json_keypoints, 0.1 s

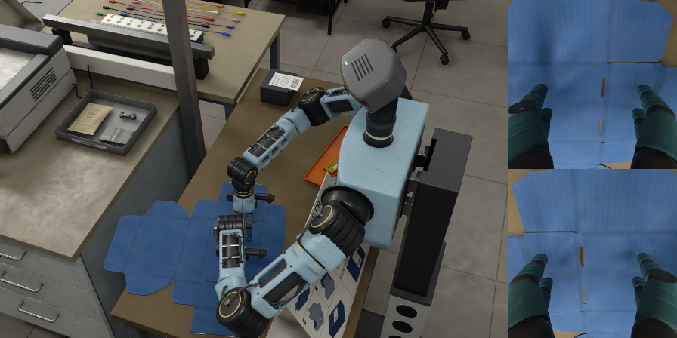R 421 -30 32, 0 0 -100, -26 96 0, 112, tips 19 -66 131, 19 66 131, -19 66 131, -19 -66 131. L 368 163 32, 0 0 -100, -27 96 0, 112, tips 19 66 131, 19 -66 131, -19 -66 131, -19 66 131. Base. Camera -106 1017 1491, 29 -62 -72, -92 -39 -4
{"right": {"points": [421.6, -30.0, 151.6, 438.5, -93.6, 31.6, 403.7, 33.5, 31.6], "thumb": [18.6, -66.0, 131.1], "index": [18.6, 65.8, 131.2], "middle": [-18.6, 65.9, 131.1], "ring": [-18.6, -65.9, 131.1]}, "left": {"points": [368.7, 163.3, 151.6, 350.5, 226.6, 31.6, 385.7, 99.7, 31.6], "thumb": [18.6, 66.1, 131.1], "index": [18.6, -66.0, 131.1], "middle": [-18.6, -66.0, 131.1], "ring": [-18.6, 66.1, 131.0]}, "base": [0.0, 0.0, 0.000]}

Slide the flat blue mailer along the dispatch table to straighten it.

{"right": {"points": [420.7, -29.5, 135.0, 438.6, -93.0, 15.1, 403.7, 34.0, 15.0], "thumb": [18.6, -65.8, 131.2], "index": [18.6, 65.7, 131.2], "middle": [-18.6, 65.7, 131.2], "ring": [-18.6, -65.7, 131.2]}, "left": {"points": [368.4, 163.8, 135.0, 350.5, 227.1, 15.0, 385.7, 100.2, 15.1], "index": [18.6, -66.1, 131.0], "middle": [-18.6, -66.1, 131.0]}, "base": [0.0, -0.2, 0.000]}
